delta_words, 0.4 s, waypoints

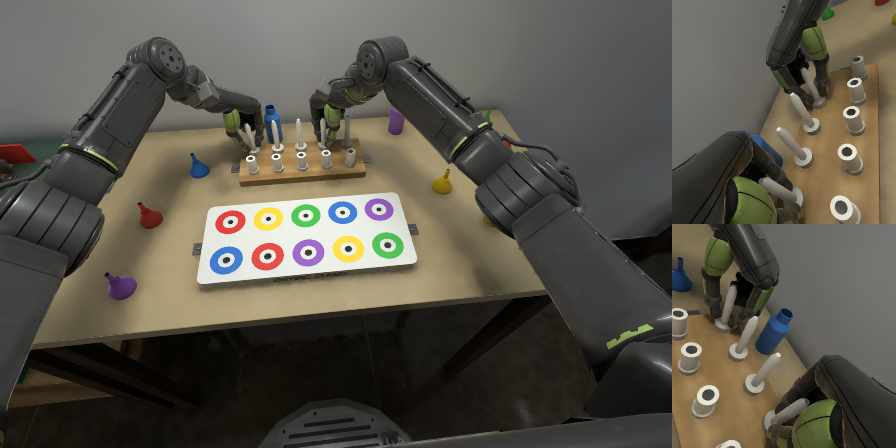R -24 444 564, -9 99 -8, -66 0 75, 0, tips 15 36 125, 16 59 126, 6 44 74, -10 40 66, -21 39 60. L -176 444 546, 8 99 -8, -69 0 -72, 4, tips 15 -32 124, 16 -59 126, 6 -43 74, -10 -40 66, -21 -39 60. Base. Camera 484, 0 80 60, 100 0 0

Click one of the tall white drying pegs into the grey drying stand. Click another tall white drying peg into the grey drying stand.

R left 1 up 8 close 1t501511497i501490497m500500497r500500497l501500497 L up 9 close 3t500497499i500506498m500500500r500500500l500500500 B500500500
